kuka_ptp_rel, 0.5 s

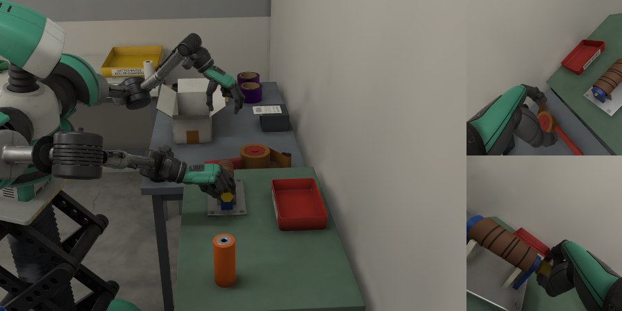R joints 112 17 -123 110 -164 66 -64, 552 54 74, 50 12 -86, 84 19 52, 9, tips 15 33 122, 15 70 124, 6 44 68, -10 40 61, -21 39 55. L joints 38 58 0 116 58 -97 22, 490 353 201, 0 0 -100, -100 0 0, 66, tips 15 -6 124, 24 -87 125, 6 -87 125, -10 -40 66, -22 -39 59. Torso joints 237. Camera 790 -1064 819, -17 86 -48, 98 18 -1

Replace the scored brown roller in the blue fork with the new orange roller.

R: PTP_REL {A1 2.89, A2 2.28, A3 -2.58, A4 1.22, A5 1.44, A6 -3.32, A7 0.93}
R: GRIP(0.0)
R: SET_middle({middle_x 0.0, middle_y 0.1, middle_z -4.3})
R: SET_ring({ring_x 0.1, ring_y 0.8, ring_z -2.5})
R: SET_little({little_x -1.1, little_y 1.5, little_z -2.5})
L: PTP_REL {A1 0.56, A2 -0.13, A3 -0.58, A4 0.15, A5 -0.20, A6 -0.25, A7 0.31}
L: GRIP(65.7)
